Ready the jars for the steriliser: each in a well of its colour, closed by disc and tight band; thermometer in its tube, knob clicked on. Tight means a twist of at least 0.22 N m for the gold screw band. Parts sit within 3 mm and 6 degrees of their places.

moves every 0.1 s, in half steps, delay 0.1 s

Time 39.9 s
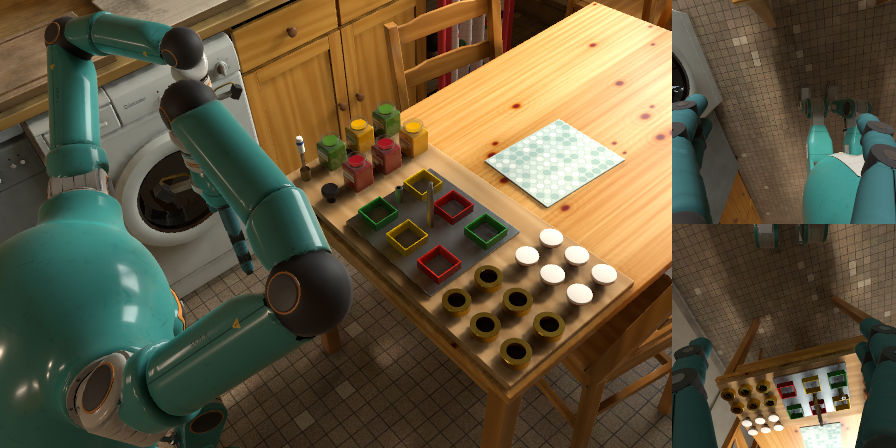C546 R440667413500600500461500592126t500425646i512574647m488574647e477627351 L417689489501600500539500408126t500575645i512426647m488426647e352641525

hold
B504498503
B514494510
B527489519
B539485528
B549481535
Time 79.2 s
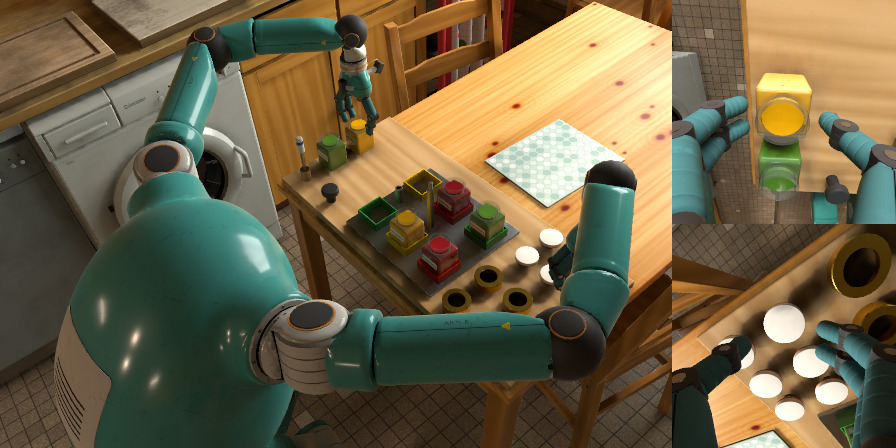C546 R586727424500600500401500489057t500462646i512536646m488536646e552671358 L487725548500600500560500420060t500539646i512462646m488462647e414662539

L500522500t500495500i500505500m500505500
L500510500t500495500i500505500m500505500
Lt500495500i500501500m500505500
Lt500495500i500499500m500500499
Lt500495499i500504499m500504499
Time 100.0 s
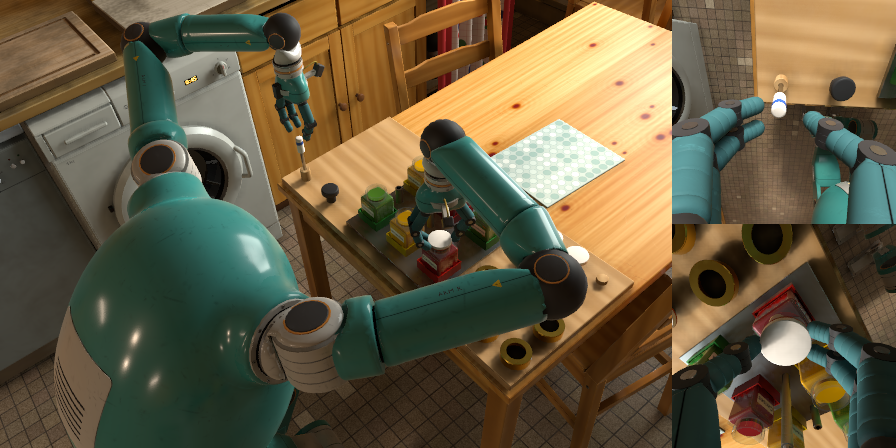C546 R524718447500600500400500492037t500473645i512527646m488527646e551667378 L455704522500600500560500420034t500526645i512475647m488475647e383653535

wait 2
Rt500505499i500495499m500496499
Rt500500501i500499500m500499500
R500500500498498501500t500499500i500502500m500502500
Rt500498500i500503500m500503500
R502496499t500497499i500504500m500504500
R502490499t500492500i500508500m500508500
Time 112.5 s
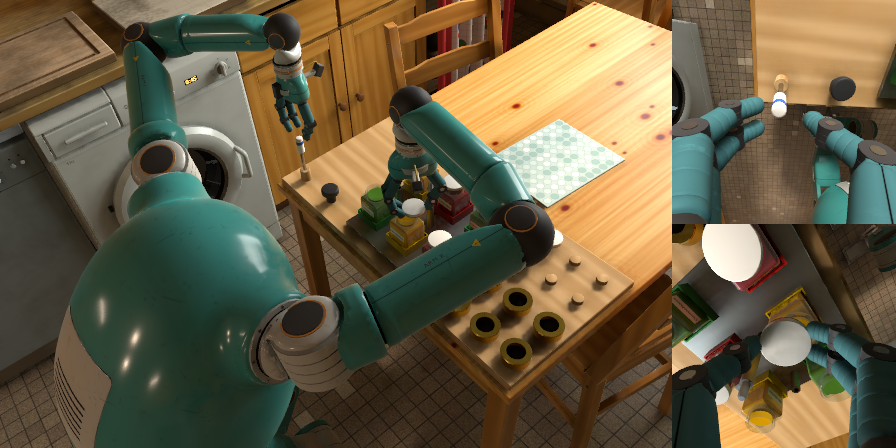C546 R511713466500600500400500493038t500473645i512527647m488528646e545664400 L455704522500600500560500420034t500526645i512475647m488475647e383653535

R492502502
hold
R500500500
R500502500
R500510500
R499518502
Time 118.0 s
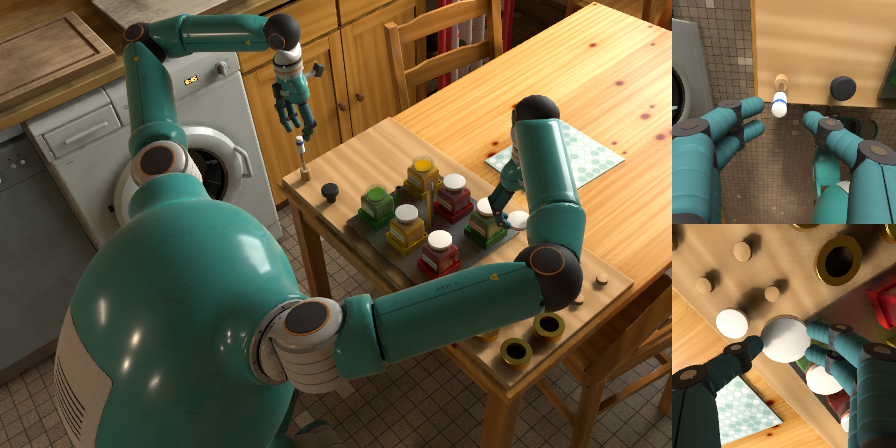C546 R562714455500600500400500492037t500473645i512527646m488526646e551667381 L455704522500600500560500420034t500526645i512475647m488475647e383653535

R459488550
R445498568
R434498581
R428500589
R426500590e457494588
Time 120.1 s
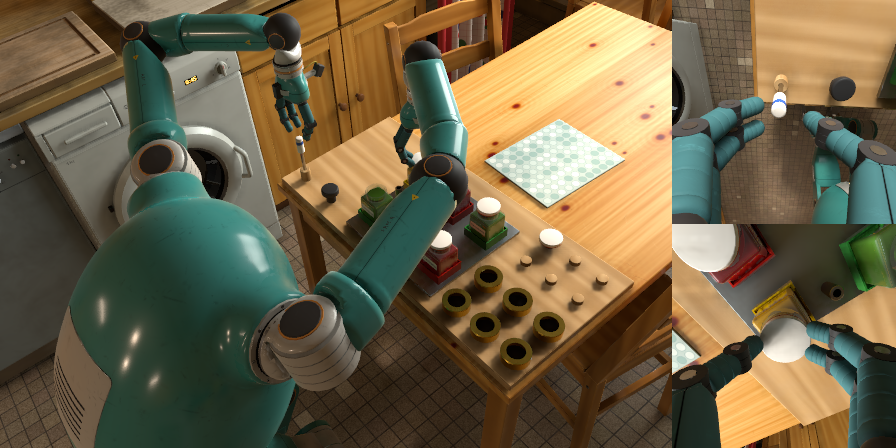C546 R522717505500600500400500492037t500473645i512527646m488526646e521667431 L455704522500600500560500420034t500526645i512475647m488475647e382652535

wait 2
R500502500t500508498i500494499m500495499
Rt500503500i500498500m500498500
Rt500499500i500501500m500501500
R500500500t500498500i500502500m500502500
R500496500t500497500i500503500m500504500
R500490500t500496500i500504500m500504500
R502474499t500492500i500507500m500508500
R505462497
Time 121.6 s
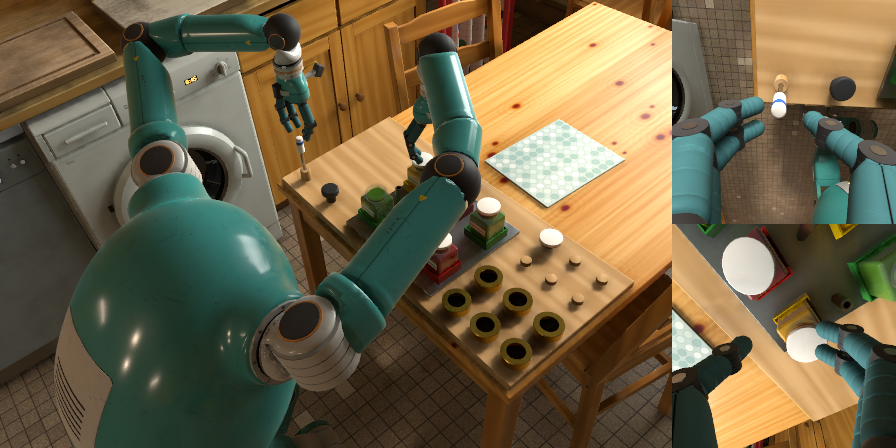C546 R533711497500600500400500495056t500463645i512536646m488536646e530663422 L455704522500600500560500420034t500526645i512475647m488475647e382653535

R588502432501506502500
R589502431500506500500
R588502432500506500500e541498436
R588502432500506500500
R588506432498506501500
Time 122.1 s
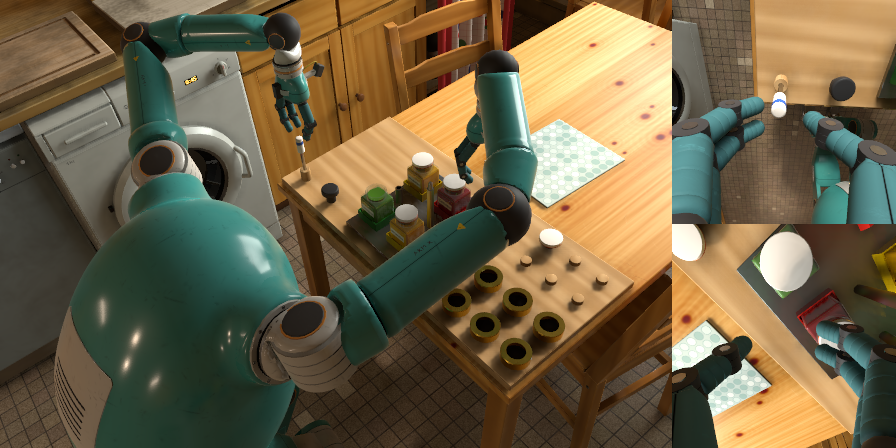C546 R556711479500600501400500501056t500463645i512536646m488536646e543664404 L455704522500600500560500420034t500526645i512475647m488475647e382653535

R583526437498506501500
R574548443499506498500
R565568450499506498500
R555576457500506500500e515530469
R543566466500504500500e510526477
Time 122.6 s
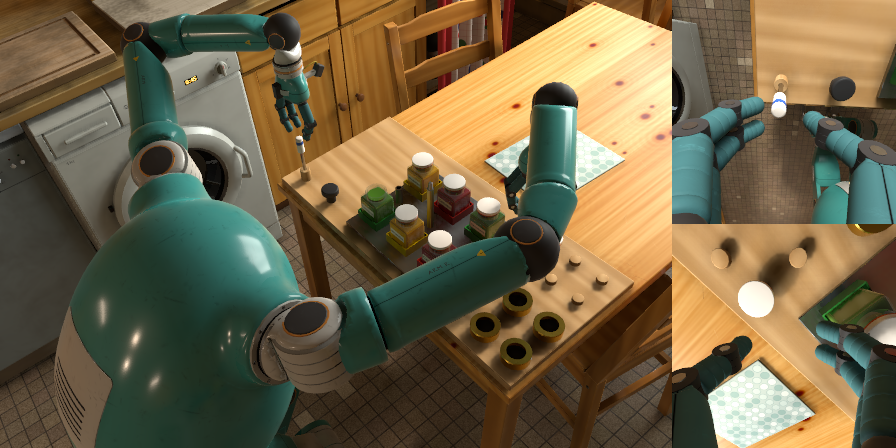C546 R576723463500600500400500506056t500463645i512536646m488536646e548671393 L455704522500600500560500420034t500526645i512475647m488475647e382652535

R531546477
R515526488500502500500
hold
hold
hold
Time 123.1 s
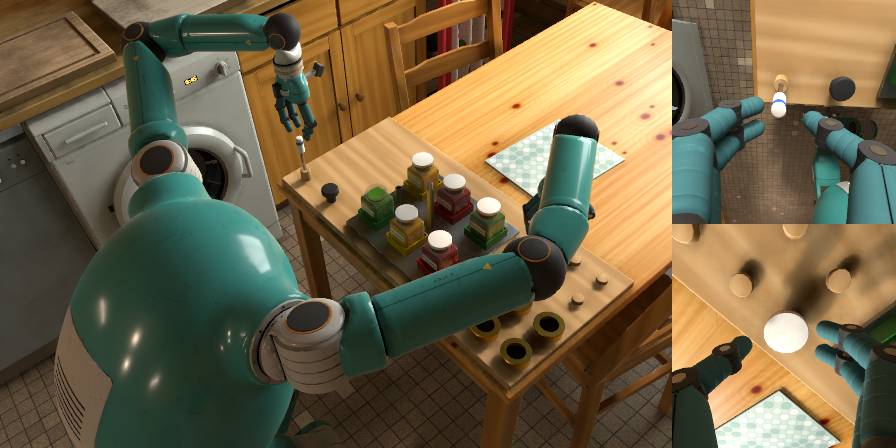C546 R581731458500600500400500508056t500463645i512536646m488536646e549674391 L455704522500600500560500420034t500526645i512475647m488475647e382653535

R500514500t500504500i500496500m500496500
R500526500t500505500i500495500
R500528500t500505500m500495500
R500520500t500505500i500495500m500496500
R500512500t500505500i500495500m500496500
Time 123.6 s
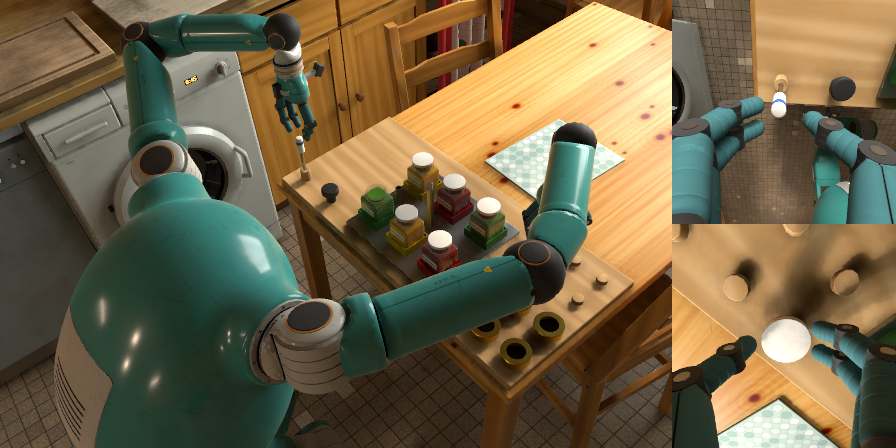C546 R582736458500600500400500508046t500468645i512531646m488531646e549677391 L455704522500600500560500420034t500526645i512475647m488475647e382653535

Rt500505500i500495500m500496500
Rt500505500i500495500m500496500
Rt500499500i500501500m500496500
Rt500502500i500499500m500500501
R500498500t500506498i500496499m500497499
R500494500t500512497i500492498m500494499
R498488501t500510497
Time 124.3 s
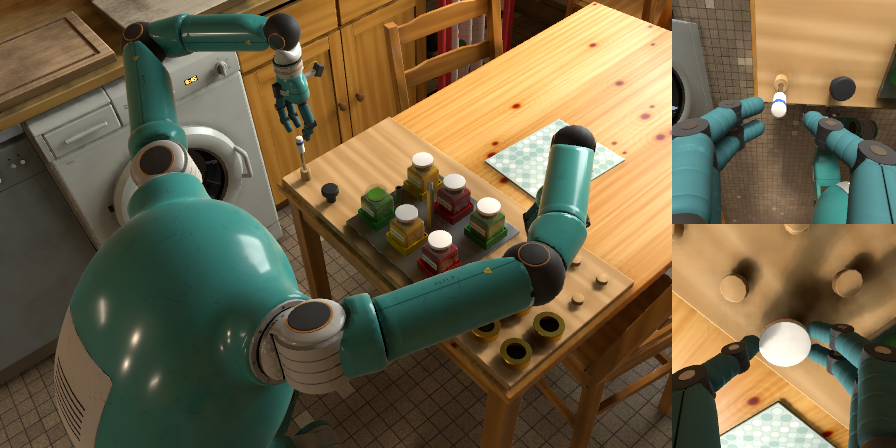C546 R582736458500600500400500508039t500472645i512528647m488528646e549677391 L455704522500600500560500420034t500526645i512475647m488475647e382653535

R494472502m500493499
R485452506t500509498i500492499
R466434511
R446426516i500492498m500492498
R437422519e495454505
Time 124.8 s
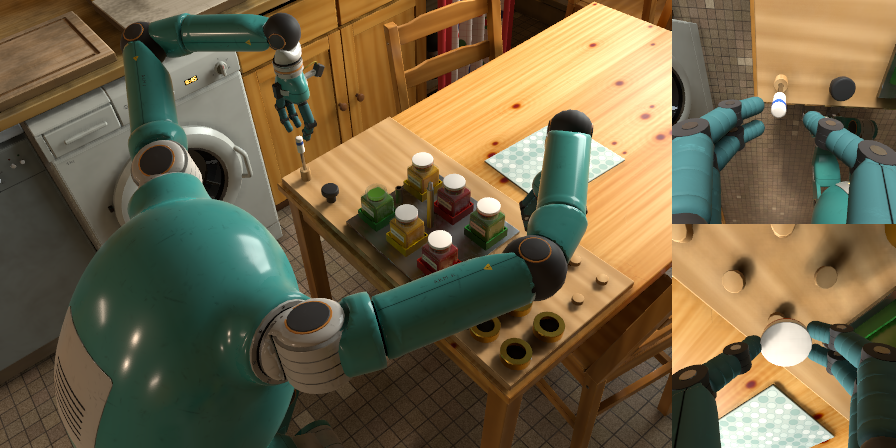C546 R576725460500600500400500508038t500473645i512528647m488528647e549671391 L455704522500600500560500420034t500526645i512475647m488475647e382653535

R431424520t500510497i500492498
R421438523
R410454528498500501500t500511497
R406464529i500492498
R404468529
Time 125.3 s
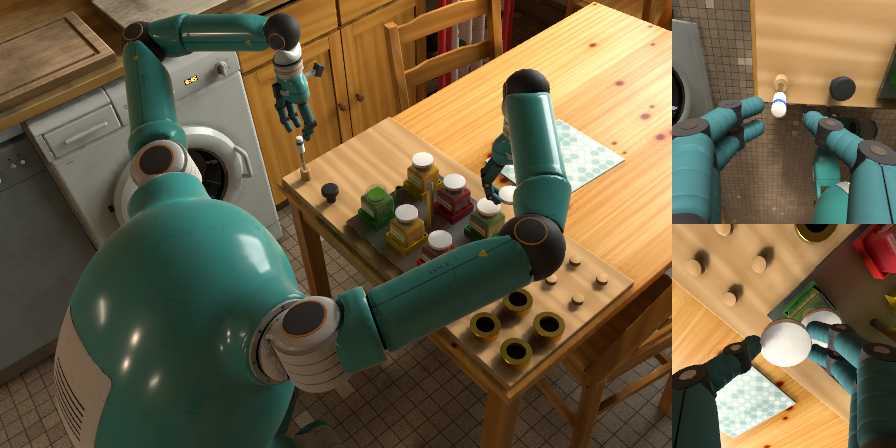C546 R555708467500600500400500508038t500473645i512527646m488528646e547663395 L455704522500600500560500420034t500526645i512475647m488475647e382653535

R404472529
R403472532e480480534
R400482530e477480539
R400492530
R406498529
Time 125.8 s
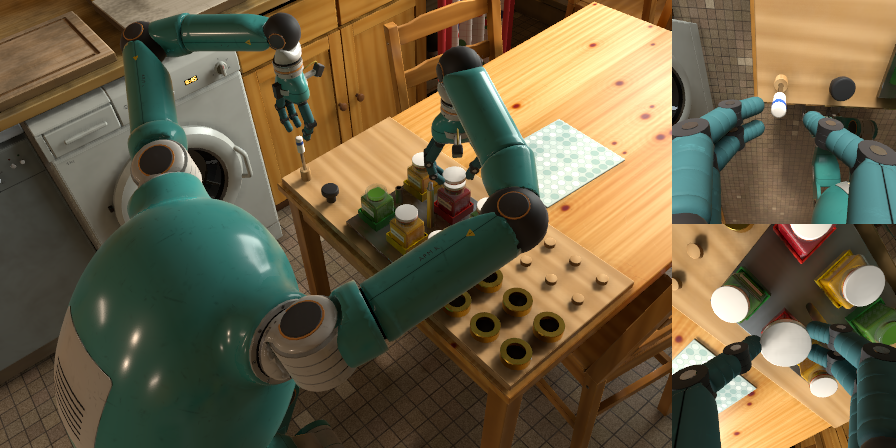C546 R529702475500600500400500508038t500473645i512527646m488528646e541659405 L455705522500600500560500420034t500526645i512475647m488475647e383653535

R412500527
R426514524
R435528521
R435542519
R429548521e477518537
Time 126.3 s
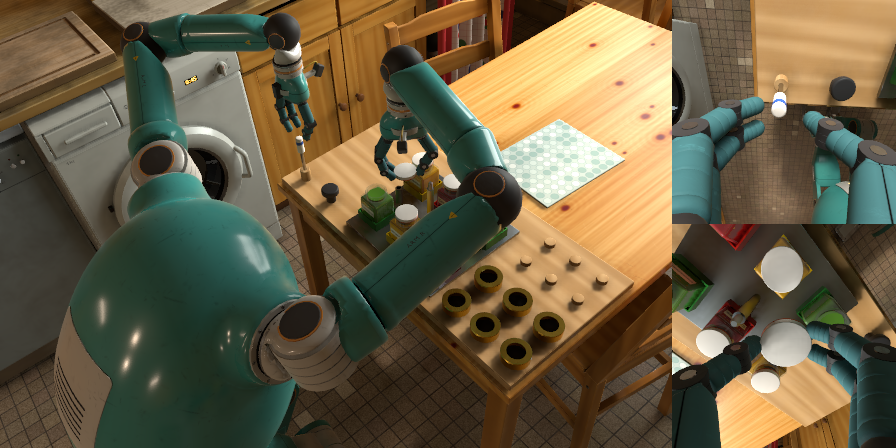C546 R508705482500600500400500508038t500473645i512527646m488528646e535661415 L455704522500600500560500420034t500526645i512475647m488475647e383653535

R439542518e477510531
R456530514e483508523
R479516506e491508513
R494504502
hold
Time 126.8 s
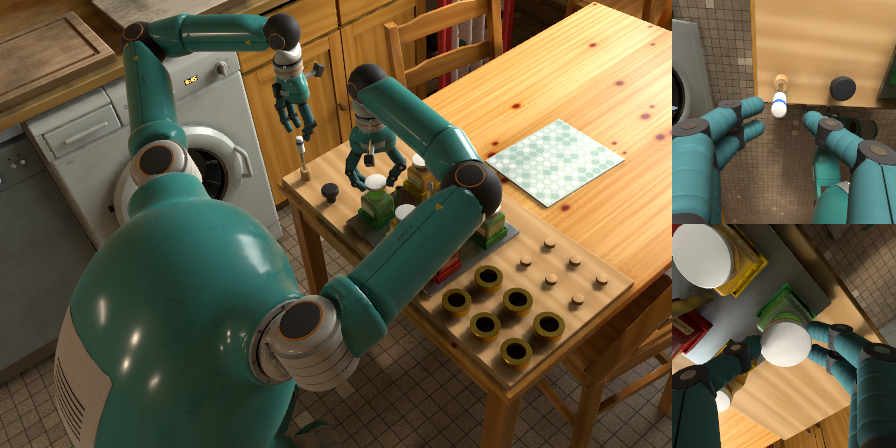C546 R496714485500600500400500508038t500473645i512527646m488528646e531663420 L455704522500600500560500420034t500526645i512475647m488475647e382653535

hold
R501510502
R499518502
R498524501
R500522500
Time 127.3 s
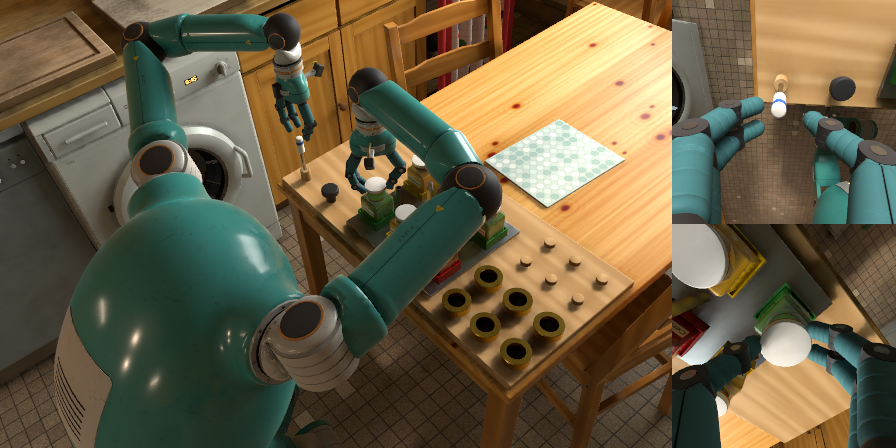C546 R496717486500600500400500508038t500473645i512527646m488528646e531665420 L455704522500600500560500420034t500526645i512475647m488475647e382653535

R500514500
hold
R500502500
hold
Rt500508498i500494499m500494498
Rt500503500i500498500m500498500
R500502500500498500500t500499500i500501500m500501500
R500500500t500498500i500502500m500502500
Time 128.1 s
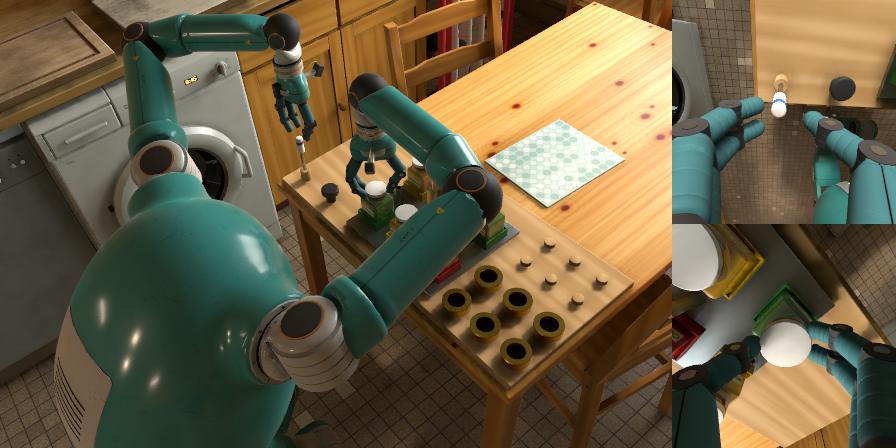C546 R496718486500600500400500508039t500472646i512528647m488528646e532666420 L455704522500600500560500420034t500526645i512475647m488475647e382653535

Rt500497500i500503500m500503500
R500496500t500496500i500504500m500504500
R501490498t500488500i500511500m500511500
R509472494500496500500
R517454485500490500500
R537440468500482500500
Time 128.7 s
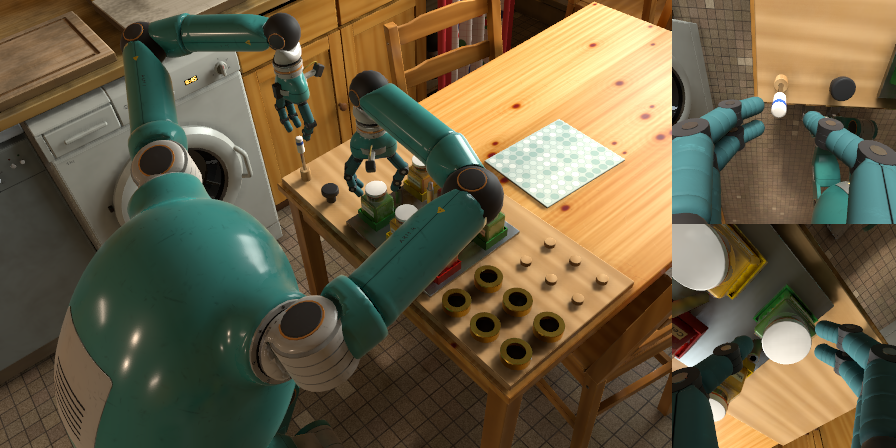C546 R497714485500600500400500505061t500460646i512538647m488539646e533663419 L455704522500600500560500420034t500526645i512475647m488475647e382653535

R555438448500478500500
R570450436499478498500e542476431
R575468431499478498500e542484425
R579490430500476500500e544500416
R580510427498476501500e542514415
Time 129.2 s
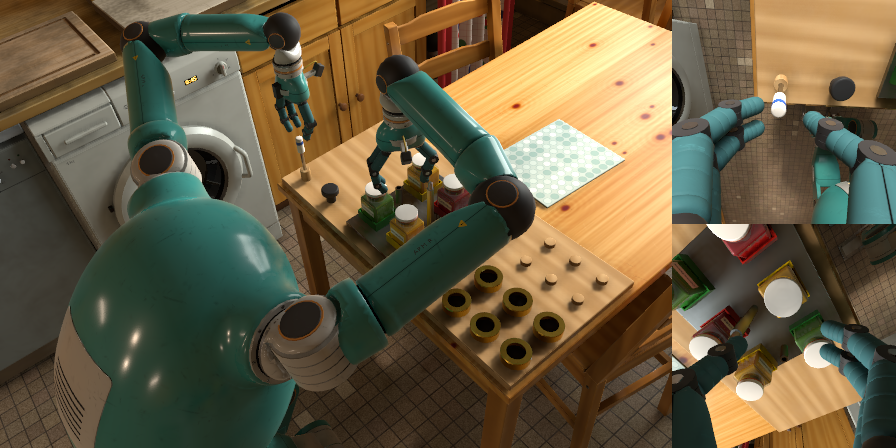C546 R513702469500600501401500485065t500458646i512540647m488540646e544659400 L455704522500600500560500420034t500526645i512475647m488475647e382653535

R580520427498478501500e537520412
R578524428500478500500e531520411
R576530428500478500500e525524413
R577528430500476500500e517516415
R572540436498476501500
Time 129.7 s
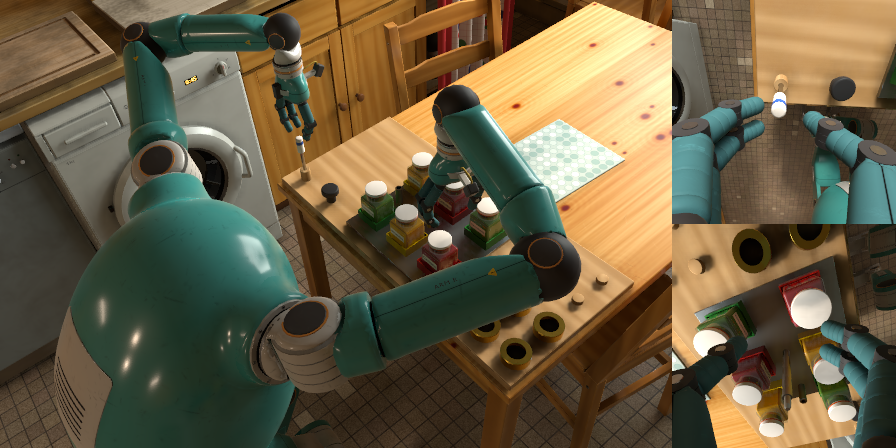C546 R534708450500600501407500464065t500458646i512540647m488540646e551664376 L455704522500600500560500420034t500526645i512475647m488475647e382653535

R562554444499478498500
R544576462499478498500
R527588476500480500500
R513580488500484500500
R505556495500488500500
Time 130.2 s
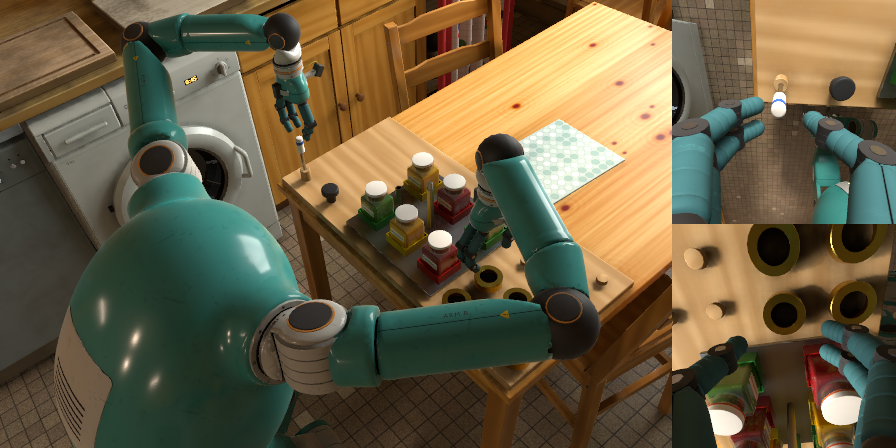C546 R547726438500600500416500446065t500458646i512540647m488540646e553674364 L455704522500600500560500420034t500526645i512475647m488475647e382653535

R500530500
R500510500500498500500
R500500500
hold
hold
hold
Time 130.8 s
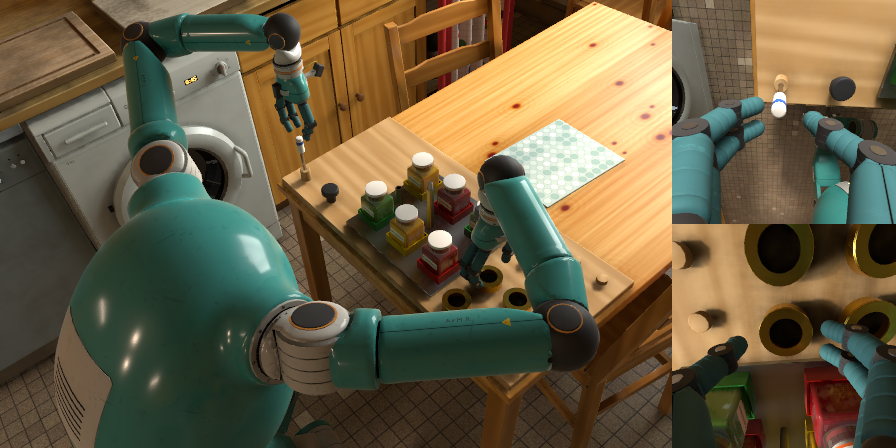C546 R547732438500600500418500443065t500458646i512540647m488540646e553675364 L455704522500600500560500420034t500526645i512475647m488475647e382653535

R500514500t500505500i500495500m500495500
R500526500e500504500
R500528500t500505500i500495500
R500520500t500505500i500495500m500495500
R500514500t500505500i500495500m500495500
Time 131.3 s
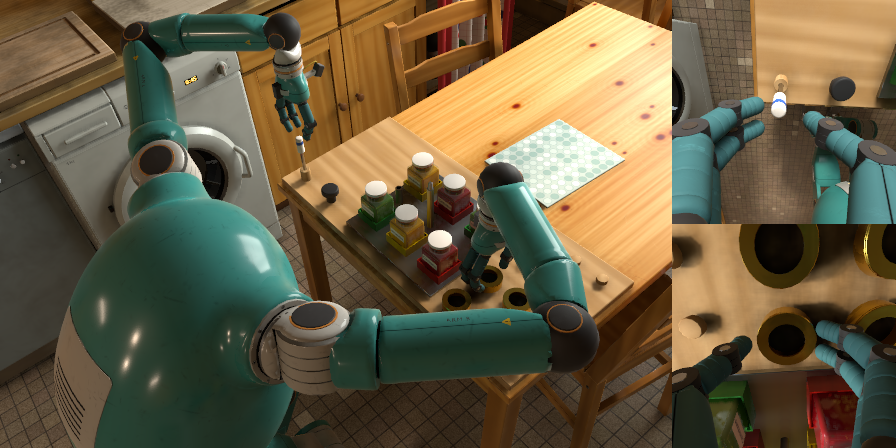C546 R547737438500600500418500443054t500464646i512535647m488535646e553677364 L455704522500600500560500420034t500526645i512475647m488475647e382653535

Rt500505500i500495500
Rt500505500i500499500m500495500
Rt500505499i500496499m500496500
Rt500511497i500492498m500492498
Rt500516496i500487498m500488498
R500496500i500488498
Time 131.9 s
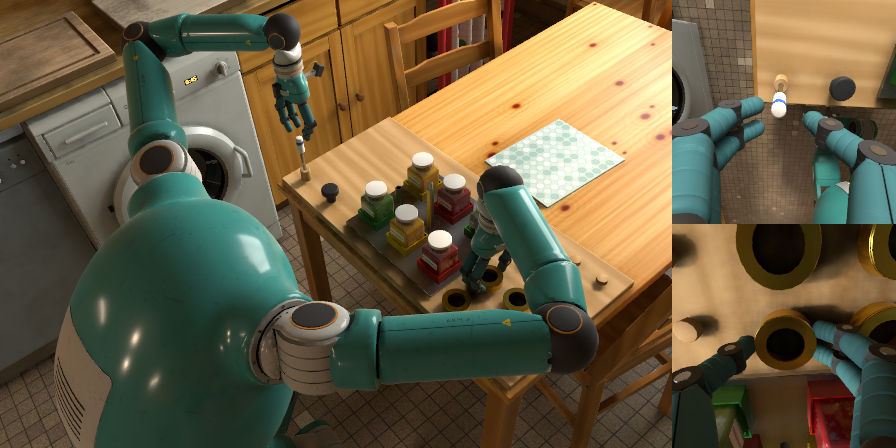C546 R547737438500600500418500443047t500468645i512532646m488532646e553677364 L455704522500600500560500420034t500526645i512475647m488475647e382653535

R500488500t500516496i500487498m500487498
R499468502500494500500
R496450509500488500500
R491430527500484500500
R483418544499480498500
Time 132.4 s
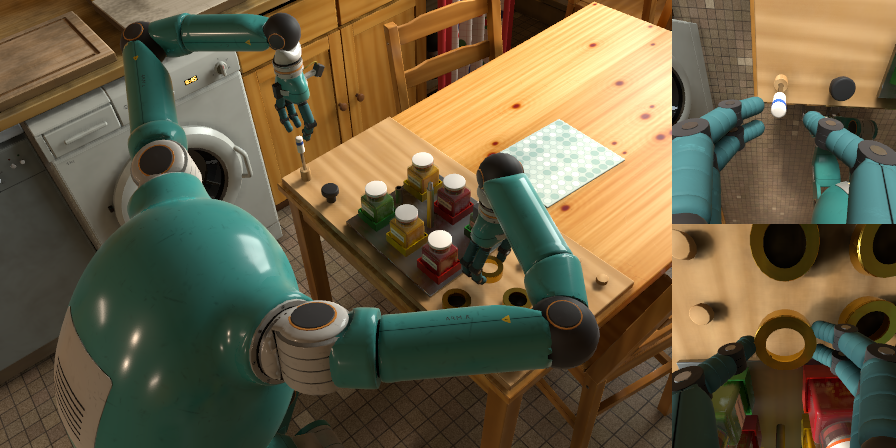C546 R546727441500600500422500437047t500468645i512531647m488532647e553673366 L455704522500600500560500420034t500526645i512475647m488475647e382653535

R477414556499478498500
R475418562500476500500e490464573
R472432575500476500500e484468583
R467448585500478500500e477472595
R464456592500478500500e470478599
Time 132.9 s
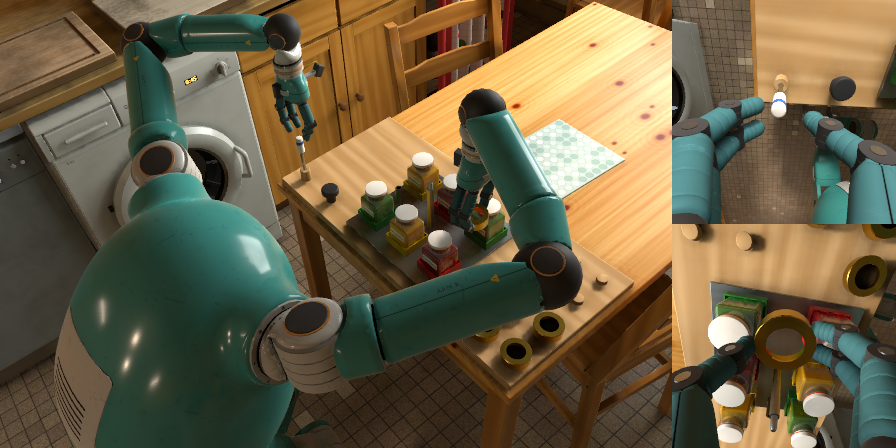C546 R539707459500600500438500422047t500468645i512531647m488532647e549665387 L455704522500600500560500420034t500526645i512475647m488475647e383653535

R464460592500476500500e463480595
R463468595500476500500e454480595
R463480596500476500500e446480595
R464502598502476499500
R463522596502478499500
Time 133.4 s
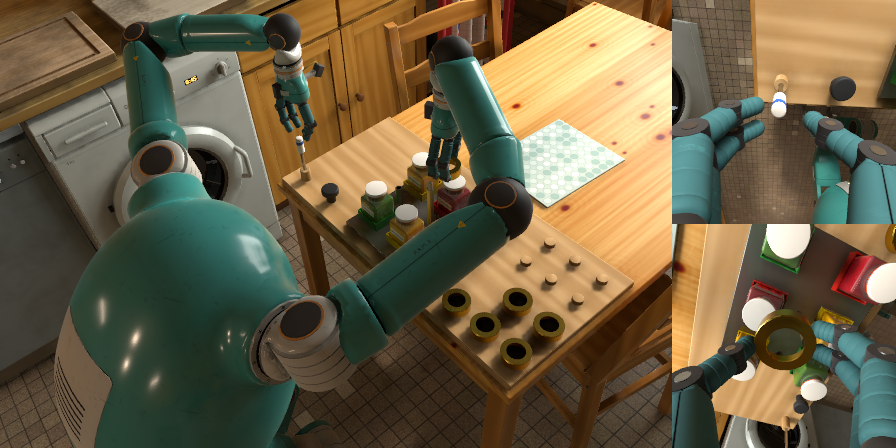C546 R529701485500600500456499410047t500468645i512531647m488532647e536660413 L455704522500600500560500420034t500526645i512475647m488475647e383653535

R466538590502478499500
R468544583502478499500
R474538567501484498500
R482528548501488498500
R492514525
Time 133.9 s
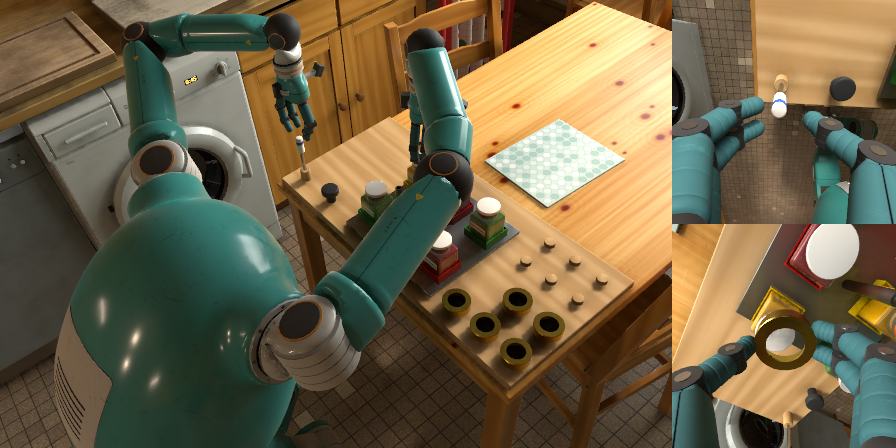C546 R522710504500600499472499404047t500468645i512531647m488532647e520664431 L455704522500600500560500420034t500526645i512475647m488475647e383653535

hold
R502500499
hold
R500502500
R502508499
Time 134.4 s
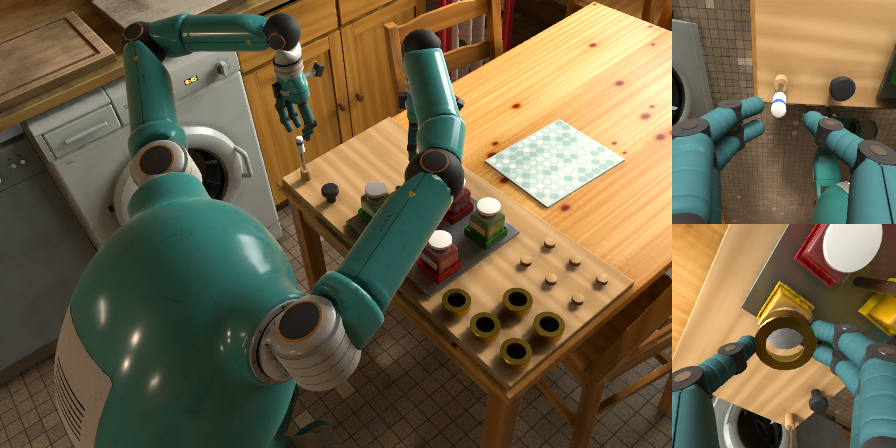C546 R522711505501600500473500404047t500468645i512531647m488532647e519665432 L455704522500600500560500420034t500526645i512475647m488475647e382653535

R502514499501500502500
R502522499
R500526500
R500522500
R500514500500504500500
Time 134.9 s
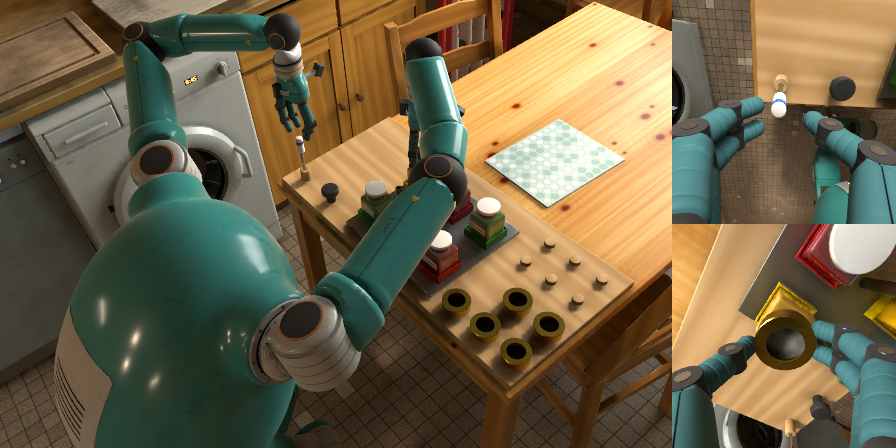C546 R522716505500600500473500404047t500468645i512531647m488532647e520668431 L455704522500600500560500420034t500526645i512475647m488475647e382653535

R501508502500522500500
R502506501500548500500e500496500
R502506499500578500500
R502506499500600500500
R502506499500610500500
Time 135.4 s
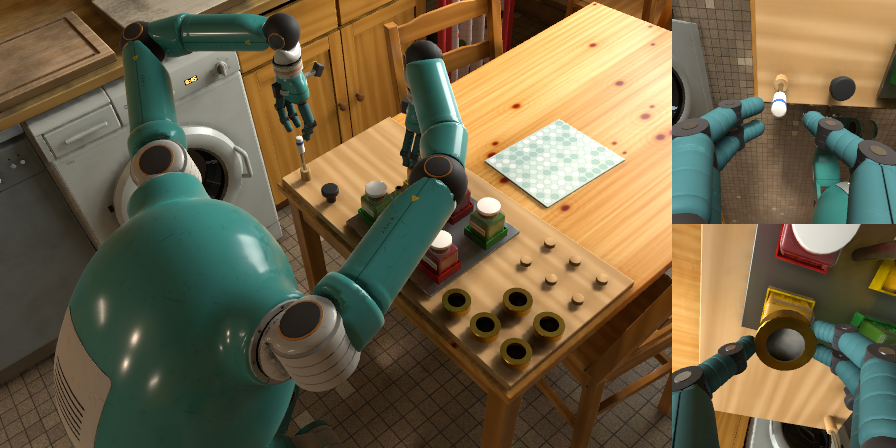C546 R522717505500600500428500430047t500468645i512531647m488532647e521668431 L455704522500600500560500420034t500526645i512475647m488475647e382653535

R502506499500612500500
R502506499500614500500e504500499
R501506498500614500500
R501506498498614501500
R501506498498614501500e501498502
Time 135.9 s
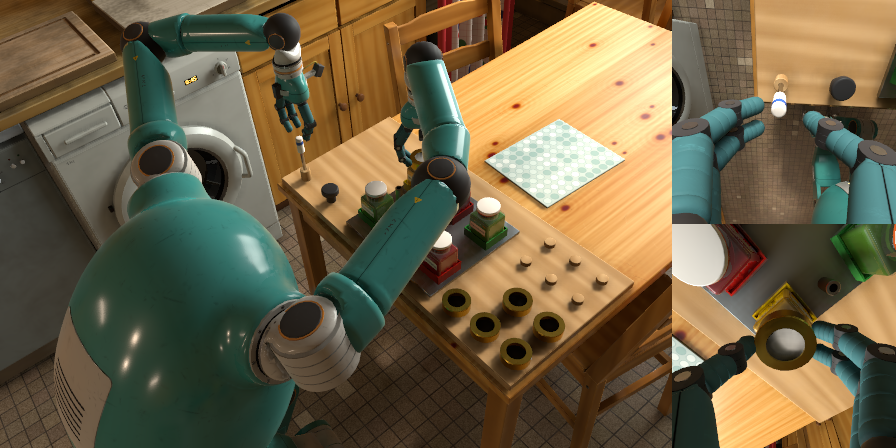C546 R522717505500600501403499526047t500468645i512532647m488532647e521668430 L455704522500600500560500420034t500526645i512475647m488475647e382653535

R501506498498612501500
R501506498500614500500
R499506498498614501500
R499504498498614501500e500496500
R499504498498614501500
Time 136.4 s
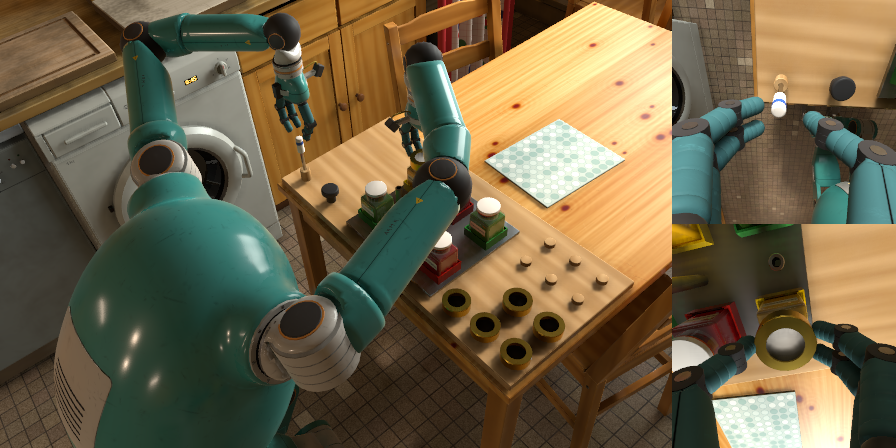C546 R522717505500600501472499596047t500468645i512532647m488532647e522668430 L455704522500600500560500420034t500526645i512475647m488475647e382652535

R499506498498614501500
R499504498498612501500
R499504498498612501500
R498504499498612501500e499496502
R498504501498612501500
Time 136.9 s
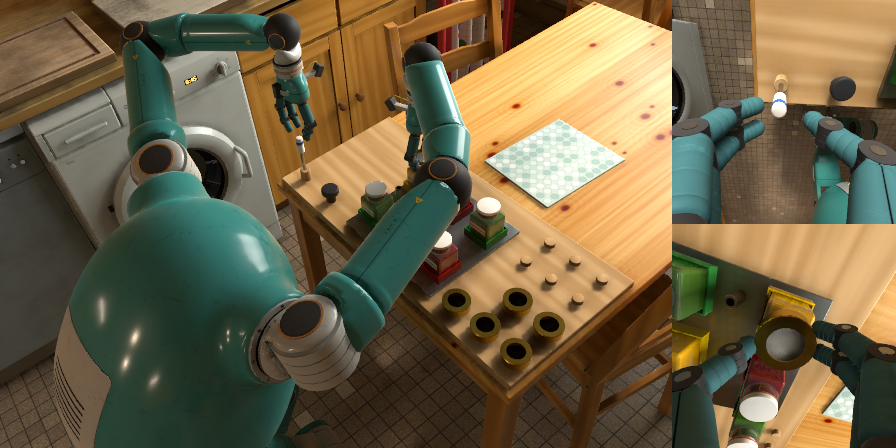C546 R521717505500600501568499573047t500468645i512532647m488532647e522667430 L455704522500600500560500420034t500526645i512475647m488475647e382652535

R498504501498612501500
R498504501499612502500
R498504501499612502500
R498504501498612501500e496496501
R498504501498612501500
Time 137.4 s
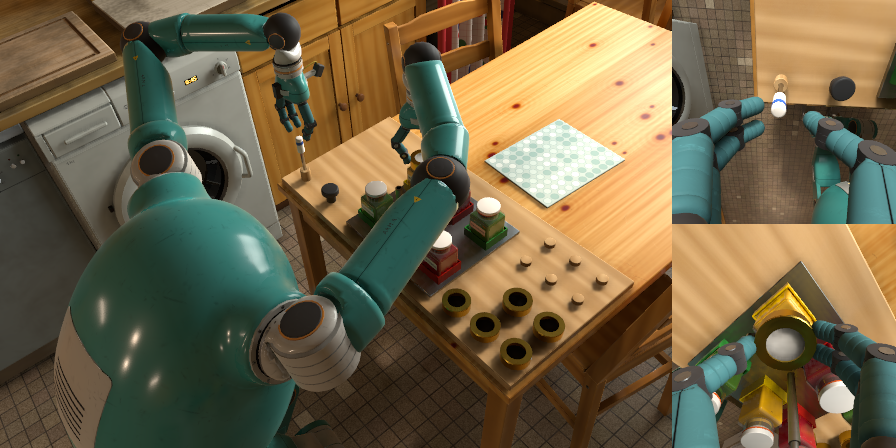C546 R521717505500600500598500478047t500468645i512532647m488532647e521667431 L455704522500600500560500420034t500526645i512475647m488475647e382653535

R500504500501612502500
R501504502501612502500
R501504502500606500500
R501504502500574500500e499498502
R500504500501542502500
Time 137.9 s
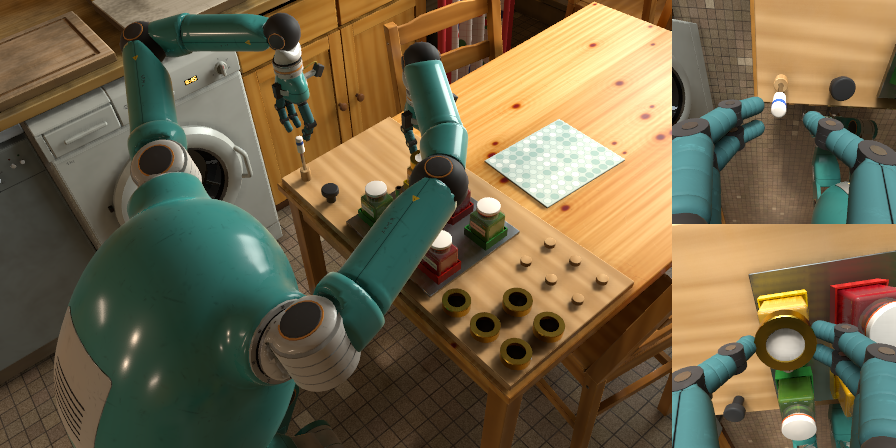C546 R522717505501600500542500409047t500468645i512532647m488532647e520667431 L455704522500600500560500420034t500526645i512475647m488475647e382653535

R500502500501526502500
R500502500501522502500
R496504501500520500500e498484501
R496504501500518500500e491454498 Le500500500
R500504500500512500500e491456498
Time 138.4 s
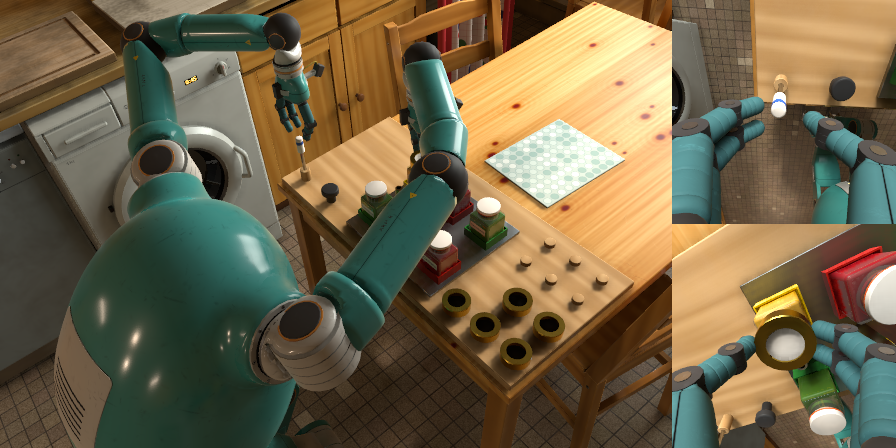C546 R522717505501600500522500402047t500468645i512532647m488532646e520663431 L455704522500600500560500420034t500526645i512475647m488475647e383653535

R501504502501506502500
hold
hold
Rt500512498i500490498m500489498
R500502500t500505499i500496499m500496499
Rt500499500i500501500m500501500e500494500
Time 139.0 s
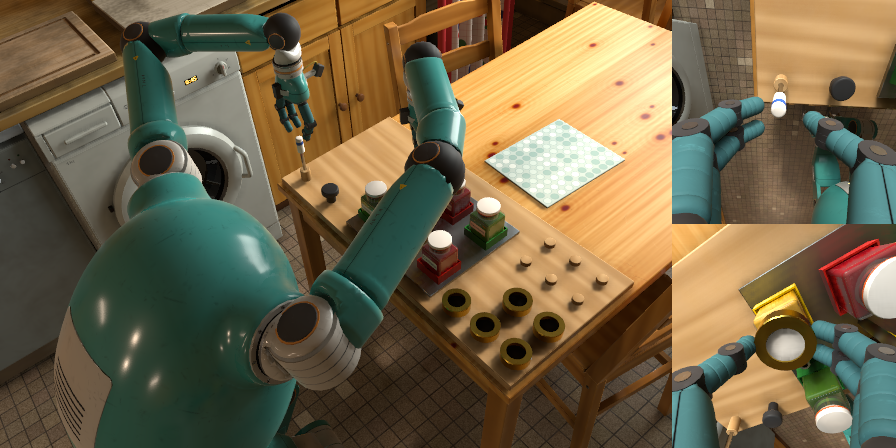C546 R522717505500600500519500402047t500467645i512532647m488532646e519660431 L455704522500600500560500420034t500526645i512475647m488475647e382653535

R498502501500496500500t500498500i500502500m500502500
R498500501500484500500t500497500i500503500m500503500
R498500501500466500500i500503500m500503500
R500500500502436499500
R500500500502410499500m500501500
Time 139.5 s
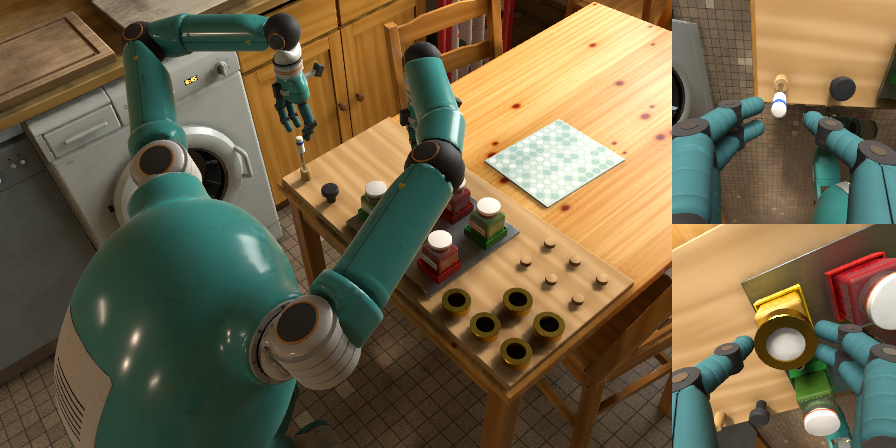C546 R521717505500600500544500410054t500464645i512535646m488536646e519660431 L455704522500600500560500420034t500526645i512475647m488475647e382653535

R499500498500400500500t500499500e501500502
R498500499500396500500
R499498498500396500500
R501500498500396500500
R500500500502396501500
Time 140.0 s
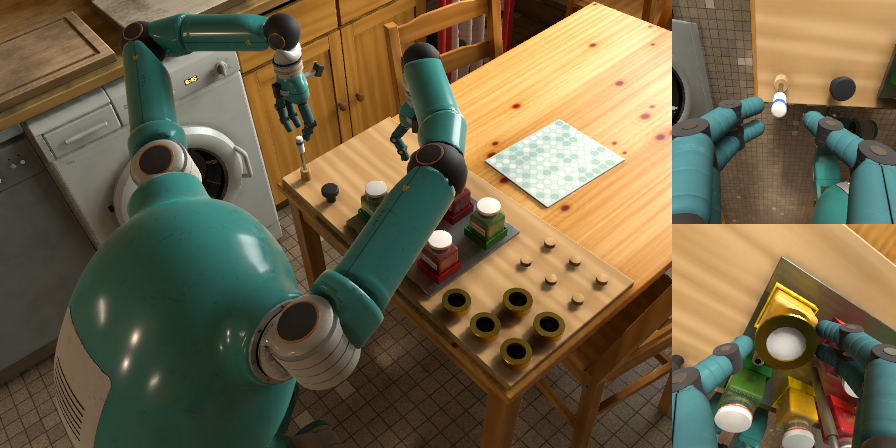C546 R521717505500600500596500474055t500463645i512536647m488536646e520661430 L455704522500600500560500420034t500526645i512475647m488475647e382652535

R499500498501396502500e503500497 Le502500499
R501500498500396500500
R501498498502396499500
R499500498500396500500
R502500499500398500500e500502500
